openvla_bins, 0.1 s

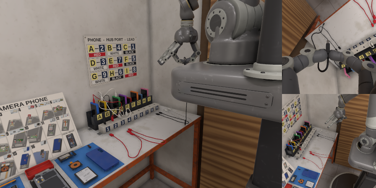R 225 -161 899, 3 92 39, -100 6 -6, 1, tips 0 -15 157, 30 126 156, 0 9 159, -30 123 158. Base. Camera 1267, -4 -96 -27

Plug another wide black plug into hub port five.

121 120 131 129 125 128 0 128 128 128 128 128 128 128 128 128 128 128 128 128 128 128
